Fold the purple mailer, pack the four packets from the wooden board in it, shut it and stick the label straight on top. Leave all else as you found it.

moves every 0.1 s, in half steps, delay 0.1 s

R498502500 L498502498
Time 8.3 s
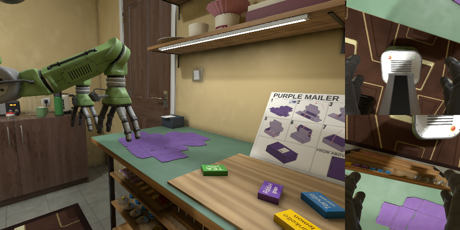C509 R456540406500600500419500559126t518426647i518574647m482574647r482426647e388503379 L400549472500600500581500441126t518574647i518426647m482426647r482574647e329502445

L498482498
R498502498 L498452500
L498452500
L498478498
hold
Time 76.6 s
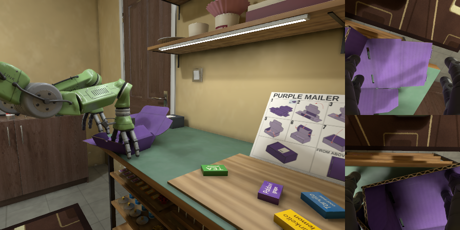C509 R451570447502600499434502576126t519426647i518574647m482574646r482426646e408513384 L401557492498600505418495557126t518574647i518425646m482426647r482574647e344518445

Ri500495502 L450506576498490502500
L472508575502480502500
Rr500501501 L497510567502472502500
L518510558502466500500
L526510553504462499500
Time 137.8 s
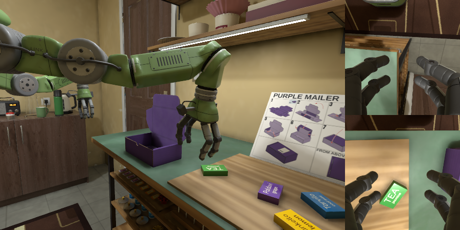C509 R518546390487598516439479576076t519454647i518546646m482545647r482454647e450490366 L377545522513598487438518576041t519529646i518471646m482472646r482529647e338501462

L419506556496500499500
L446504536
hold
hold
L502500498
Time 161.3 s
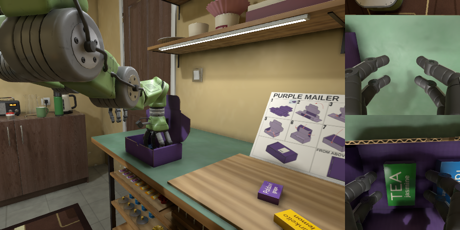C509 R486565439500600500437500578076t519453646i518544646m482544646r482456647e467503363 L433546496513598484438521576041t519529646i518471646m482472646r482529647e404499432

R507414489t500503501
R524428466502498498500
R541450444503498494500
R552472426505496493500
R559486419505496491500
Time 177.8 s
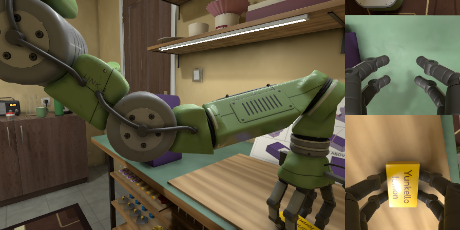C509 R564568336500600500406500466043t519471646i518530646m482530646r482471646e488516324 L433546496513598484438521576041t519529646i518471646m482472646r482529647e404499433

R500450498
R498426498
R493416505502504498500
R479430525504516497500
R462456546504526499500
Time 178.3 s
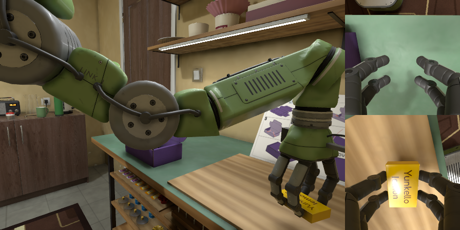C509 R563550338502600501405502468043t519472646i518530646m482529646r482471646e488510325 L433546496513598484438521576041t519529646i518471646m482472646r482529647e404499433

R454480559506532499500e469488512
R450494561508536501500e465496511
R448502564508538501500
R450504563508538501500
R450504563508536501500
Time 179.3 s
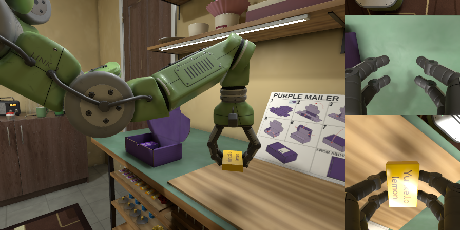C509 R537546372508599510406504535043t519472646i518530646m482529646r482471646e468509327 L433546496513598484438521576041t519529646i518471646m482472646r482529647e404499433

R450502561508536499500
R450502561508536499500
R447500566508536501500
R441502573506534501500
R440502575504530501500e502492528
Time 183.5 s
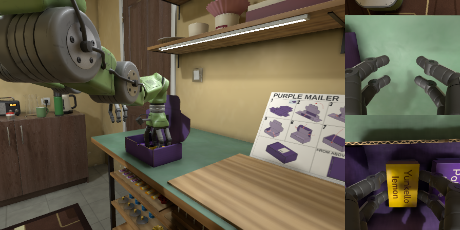C509 R486564438500600500437500577048t519469647i518533646m482532647r482468647e467501363 L433546496513598484438521576041t519529646i518471646m482472646r482529647e404499432

Rt500493500i500507500m500507500r500494500
Ri500505500m500506500r500494500
hold
hold
R500486498
R500462498e503486504
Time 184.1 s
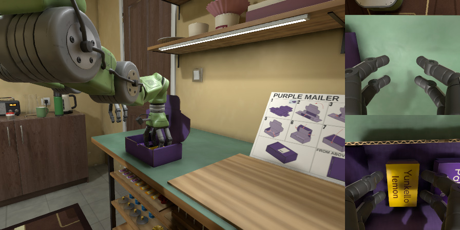C509 R486564438500600500437500578059t519462647i518538646m482538647r482462647e467501363 L433546496513598484438521576041t519529646i518471646m482472646r482529647e404499432

R505438491e502482500
R512422482502498500500
R525432464504496497500
R544462437508492497500
R557486419510490497500
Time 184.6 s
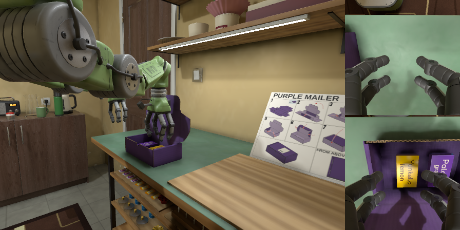C509 R490547433501600504435498576060t519462647i518538646m482538647r482462647e467499355 L433546496513598484438521576041t519529646i518471646m482472646r482529647e404499432

R563494413509490495500
R563496415509490495500
R563498417511490494500
R565496418512488496500
R568494422512484498500
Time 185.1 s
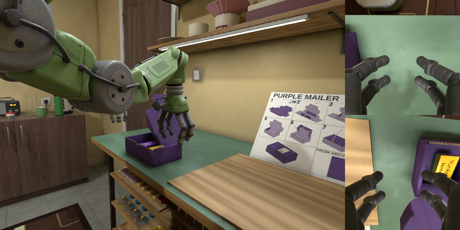C509 R508544411504599515428493569060t519462647i518538646m482538647r482462647e466505336 L433546496513598484438521576041t519529646i518471646m482472646r482529647e404499433

R573494431512478500500
R577494441513472504500
R576492453513470508500
R574492464511468509500
R569490472509468509500
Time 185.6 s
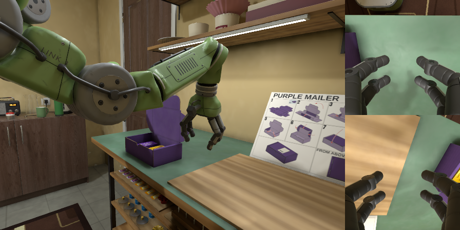C509 R528542396494596528414481547060t519462647i518538646m482538647r482462647e474504333 L433546496513598484438521576041t519529646i518471646m482472646r482529647e404499433

R565492477510468511500
R564492479512468511500
R564490479512468511500e581468517
R550492483507476507500e564472513
R523496491505488503500e531484506
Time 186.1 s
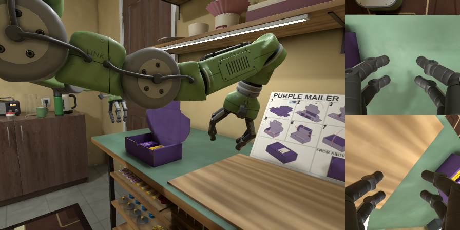C509 R545539390475591533407468517060t519462647i518538646m482538647r482462647e494497337 L433546496513598484438521576041t519529646i518471646m482472646r482529647e404499432

hold
R496500499500502498500
hold
hold
R500504498
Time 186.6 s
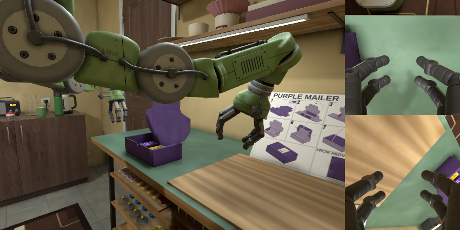C509 R546538390474591533406468514060t519462647i518538646m482538647r482462647e494497337 L432546496513598484438521576041t519529646i518471646m482472646r482529647e404499432

hold
R500504498
R500504498
hold
hold
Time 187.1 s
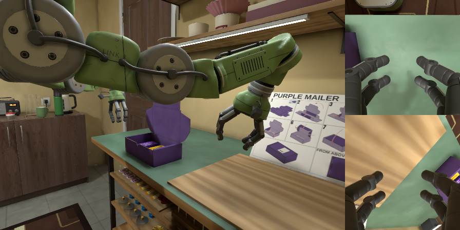C509 R547539390474591533406468514060t519462647i518538646m482538647r482462647e494498337 L433546496513598484438521576041t519529646i518471646m482472646r482529647e404499432

B499501500
B496507500
B489519501
B481532502
B475542502
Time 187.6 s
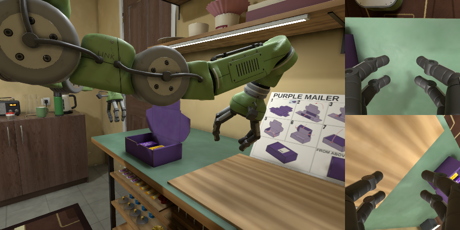C509 R540540392473590533407467514060t519462647i518538646m482538647r482462647e486498340 L426545498512598485438520576041t519529646i518471646m482472646r482529647e395499435

B472547502
B472547502
B475541502
B482531501
B490519501
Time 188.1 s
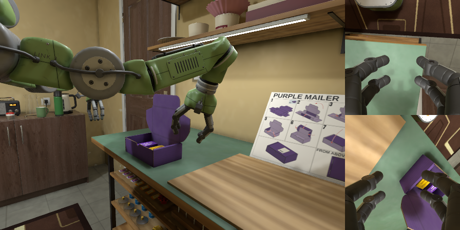C509 R511538404474591533406468513060t519462647i518538646m482538647r482462647e461498350 L396546509514598484438521575041t519529646i518471646m482472646r482529647e370499445

hold
hold
hold
hold
hold
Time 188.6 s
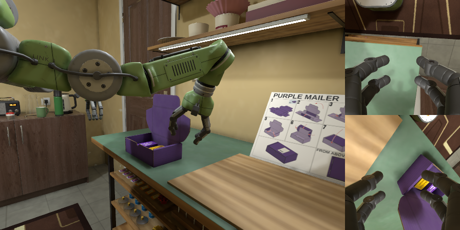C509 R512539404473590533406467513060t519462647i518538646m482538647r482462647e459498351 L397546509513598484437520575041t519529646i518471646m482472646r482529647e368499446

hold
hold
hold
hold
hold
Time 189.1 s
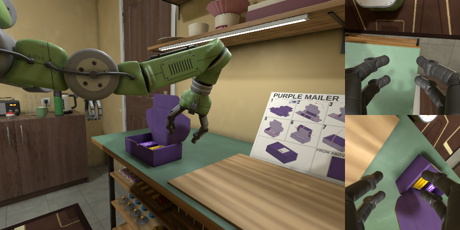C509 R511539404473591533406468513060t519462647i518538646m482538647r482462647e459498351 L396546509513598484438521575041t519529646i518471646m482472646r482529647e368499446

R501494504495512509500t500505500i500496500m500496500r500505500 L515496492501510494500t500497500i500504500m500503500r500495500
R500488512490524517500t500510500i500490500m500490500r500510500e511482509 L529492488502518488500t500496500m500504500e506484497
R500486516489526520500t500512500i500488500m500488500r500512500 L535490489502520488500t500496500i500504500r500495500
R502486514489526520500t500511500i500488500m500488500r500512500 L537492489500522488500t500496500i500504500m500504500r500496500
R502486514489528520500t500504499i500495499m500494499r500506499 L537490489500522486500i500505499m500505499r500494498
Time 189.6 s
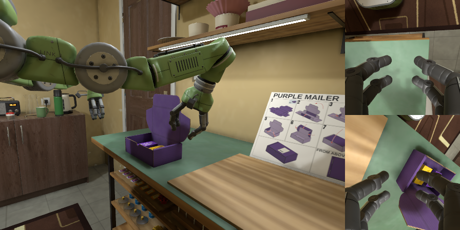C509 R511536407467589531416457533036t519475647i518526647m482527647r482474647e464492354 L404544507520597483452525584032t519524646i518476646m482476646r482523647e369497445

R500486514489528520500t500502500i500499500m500498500r500502500 L537490487502522486500t500488496i500519494m500518494r500481493
R500486514489526520500t500502500i500498500m500498500r500502500 L537490487502522486500t500498500i500503500m500503500r500496500
R500486514489526520500t500507499i500491498m500491498r500510498 L537490487502520486500t500491498i500512497m500511497r500489497
R502486514491526519500t500501500i500499500m500498500r500502500 L535490487502520486500t500505502i500491503m500491503r500510503
R502486514491528519500i500500501 L535490487500522486500r500509503
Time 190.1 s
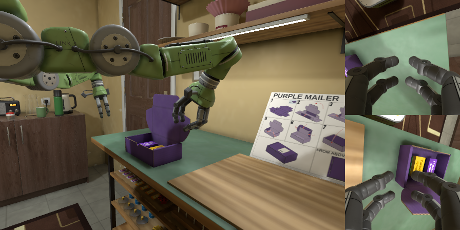C509 R512531412458585531437448558023t519481646i518520645m482519646r482482646e469484357 L414540504528594480473528592012t519516645i518488644m482487644r482512644e371497445

R502486514489528520500 L537490489500522486500m500491503r500510503
R502486514489526520500e522474511 L537490489502522486500
R500486512489526520500r500499500e519484509 L537492489502520488500
R500486512489528520500e517486510 L537490489502520488500
R502486514491528519500e519486507 L537490487502522486500e509492507
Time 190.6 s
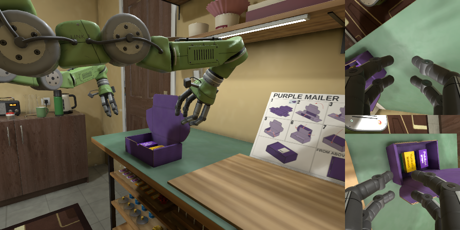C509 R512527416450580534466446577028t519478647i518522647m482522646r482478646e474479359 L425537501535590474496529596027t519522646i518478646m482478647r482522647e374497447

R500486514491526519500e517488508 L535490487500522486500e514490512
R500486512489526520500 L535490489500520486500
R500488512489526520500 L537490489502520486500
R500486514489528520500 L537490489502522486500
R500486514489528520500 L537490487502522486500
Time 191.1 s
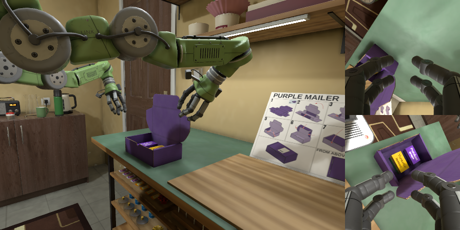C509 R512523420445574539497451587028t519478647i518522647m482522646r482478646e477475361 L436534498540586467520527594027t519522646i518478646m482478647r482522647e378496450

R500486512491526519500 L537490487502520486500
R500486512491526519500 L537490489502520488500
R500488512489528520500 L537492487500522488500
R500486512489528520500 L537490489500522486500
R500486512489526520500 L535490489502520486500
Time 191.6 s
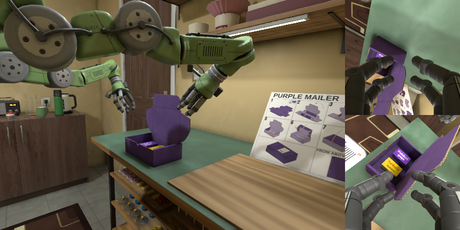C509 R513519425443568546528463589028t519478647i518522647m482522646r482478646e479473361 L446531495543581459542522588027t519522646i518478646m482478647r482522647e382494453

R500486514489526520500 L535490489502520486500
R500486514491528519500 L537490489502520486500
R500486512491528519500 L537490487502520486500
R498488512489526520500 L537490487502520486500
R498488512489526520500 L537490489502522486500
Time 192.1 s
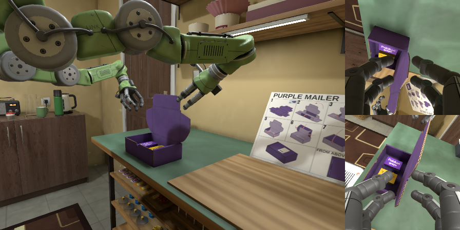C509 R513514429443562554556481581028t519478647i518522647m482522646r482478646e479472361 L457528492544576452561514578027t519522646i518478646m482478647r482522647e388492457

R500486512491528521500 L537490489502522488500
R500486512491528521500 L537490489502520488500
R498486512489526520500 L537488487502520486500
R498486512488524518500 L533490487502518486500
R499492506493516511500 L519494493501510492500
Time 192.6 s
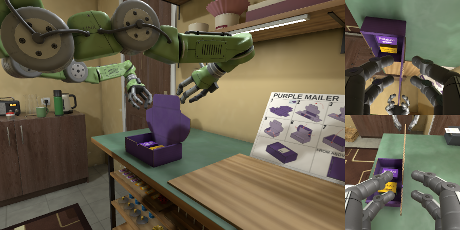C509 R514510433446558561576502565028t519478647i518522647m482522646r482478646e477473360 L467525489543571444576504564027t519522646i518478646m482478647r482522647e395489461

hold
hold
hold
L498502498
hold
R496500499
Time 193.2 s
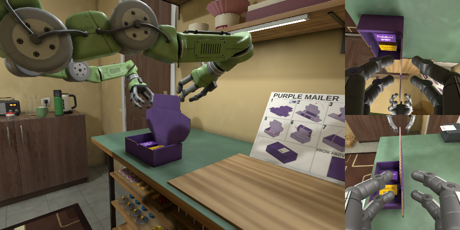C509 R514510433447557562578503563028t519478647i518522647m482522646r482478646e477473360 L468525488543571444577503563027t519522646i518478646m482478647r482522647e396488461

R494498499 L500502498
hold
hold
hold
R482516515502498498500t500505500i500494500m500495500r500505500e493528507 L507522479502500498500t500496500i500505500m500505500r500495500e505494503
R468532529503498495500 L517542461503498495500
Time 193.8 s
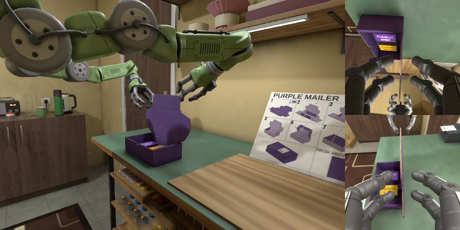C509 R513510434447558562578503563027t519478647i518522647m482522646r482478646e476475360 L469525488543571444577503563027t519521646i518478646m482478647r482521647e396488460

R466534531504498497500t500505500i500494500m500495500r500505500 L519544461t500496500m500505500r500495500
R475524524t500505500i500494500m500495500r500505500 L516532471t500496500i500505500m500505500r500495500
R484516514t500505500i500494500m500495500r500505500 L512522482t500496500i500505500m500505500r500495500
R491510507t500505500i500494500m500495500r500505500 L507514491t500496500i500505500m500505500r500495500
R494504503t500505500i500494500m500495500r500505500 L503508494502500500500t500496500i500505500m500505500r500495500
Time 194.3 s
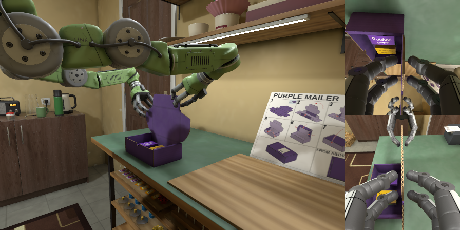C509 R506517441447557563577501564009t519487647i518512647m482514647r482486647e472481362 L473534480545571445577501564012t519514646i518486646m482486647r482513647e396494455

R496502501t500505500i500494500m500495500r500505500 L499502496t500496500i500505500m500505500r500495500
Rt500505500i500494499m500495500r500505500 Lt500496500i500505500m500505500r500495500
R498500498502500498500t499500500i500499499m500495500r500505500 Lt500496500i500505500m500505500r500495500
R495502497503500495500t500502499i500496498m500499499r500502499 L498502498t500496501i500505500m500505500r500499500
R493504495509500489500t500513493i500479489m500483491r500518490 L498504498t499500500i500502499m500502499r500497499
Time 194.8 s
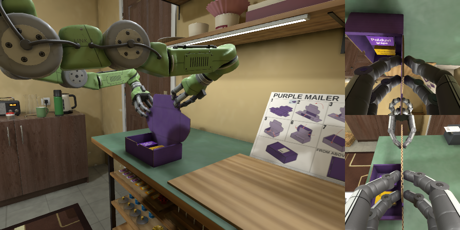C509 R506517441448557563577499564001t518491647i518508647m482508647r482491647e471482362 L474534480545571446577501564001t519509647i518492647m482492647r482508647e396495455

R491506491521500477500t500524486i500464477m500468479r500532479 L500506498t500489494i500518490m500519490r500481490
R486506488529500464500t500530480i500456466m500460470r500541469e477522483 Lt500478486i500533478m500534477r500466478e505514505
R484508484534500457500m500462471 Lt500471480i500540468m500542466r500458467
R484512484538502454500t500528481 L498502500t500472481i500540469m500542467r500459468
R486514486540500454500t500527482i500457467 Li500539470r500460469
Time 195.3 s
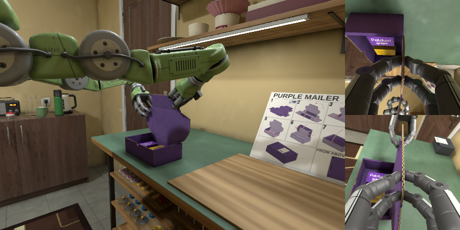C509 R503517439465553577572463559000t519495645i518507647m482505645r482493646e456493352 L474535480545571445577501564000t518506645i518494645m482493646r482506646e396497455

R488516488540498452500
R488520488538498452500
R488520488538500454500
R490522489540500454500
R493524491540500452500
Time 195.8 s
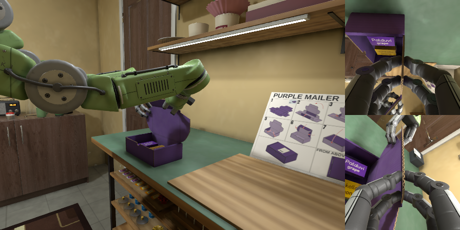C509 R501520437484533593545419537000t519495645i518507647m482505645r482493646e441507343 L474535480545571445577500564000t518506645i518494646m482493646r482505646e396497455

R495526493538500452500
R495528495538500452500
R497528494540500452500
R499528496540500454500
R502528500538500454500
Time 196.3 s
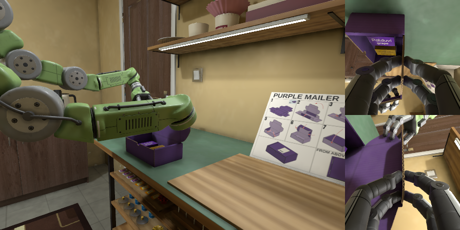C509 R499524436492503600504400503000t519495645i518507647m482505645r482493646e436518340 L474535480545571446577500564000t518506645i518494646m482494646r482506646e396497455

R504528499538500454500
R504526501536500457500
R506524501531502461500
R504518499522502473500
R504512499512500484500
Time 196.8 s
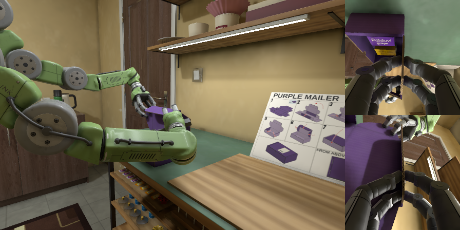C509 R500529437487474596466410471000t519495645i518507647m482505645r482493646e443522344 L474535480545571446577501564000t518506645i518494646m482494646r482506646e396497455

R502508498505500493500
R500506498498500500500
R497500496484500516500
R495492495470500534500
R495486493464500545500
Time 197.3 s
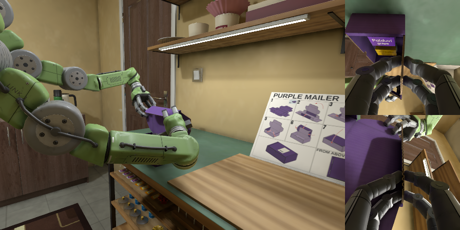C509 R500528436488478597470408475000t519495645i518507647m482506645r482494646e440522342 L474535480545571446577500564000t518506645i518494646m482493646r482506646e396497455

R495484495460500548500i500457466
R497484496459502550500
R502484498459502550500
R502484500460500546500
R504486499463500541500
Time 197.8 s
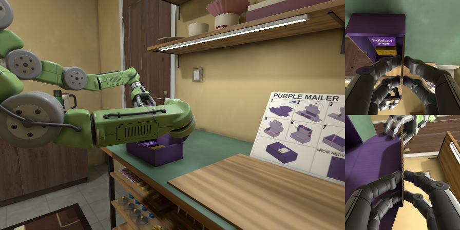C509 R500524436491511599514402512000t519495645i518507646m482506645r482494646e436515340 L473535480545571446577500564000t518506645i518494646m482493646r482506646e396497455

R504490499472500534500
R502494500479500525500t500527483i500456465r500539470
R502498498
R500502498497500505500
hold
